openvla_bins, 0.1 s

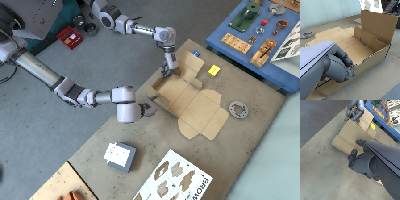R -27 62 715, -6 45 89, 72 -60 35, 0, tips 32 83 87, 30 144 96, 5 40 64, -11 38 59, -27 36 54. L 83 -154 839, -35 57 75, -60 -75 29, 0, tips 16 -40 124, 21 -53 124, 5 -50 125, -12 -43 56, -28 -40 50. Base. Camera 802, -5 -35 -93

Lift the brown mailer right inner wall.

125 132 123 128 127 126 0 128 128 128 128 128 127 128 128 128 128 128 128 128 128 128 128 129 127 128 127 126 0 126 142 137 128 121 132 128 122 133 128 128 128 128 128 128 128 128 128
